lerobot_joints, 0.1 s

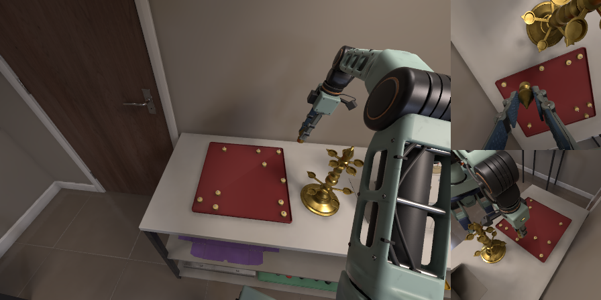R joints -1 47 8 58 4 75 -93, 658 103 249, -2 17 -99, -99 -14 -1, 30. Torso joints 407. Camera -4 167 727, 66 27 -70, 38 -93 0
{"j1.pos": -0.8, "j2.pos": 47.5, "j3.pos": 8.4, "j4.pos": 57.5, "j5.pos": 3.7, "j6.pos": 75.1, "j7.pos": -92.8, "grip.pos": 22, "t1.pos": 407.4}

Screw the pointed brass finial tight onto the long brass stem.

{"j1.pos": 3.1, "j2.pos": 44.0, "j3.pos": 11.1, "j4.pos": 57.9, "j5.pos": 1.7, "j6.pos": 81.4, "j7.pos": -106.9, "grip.pos": 0, "t1.pos": 407.4}
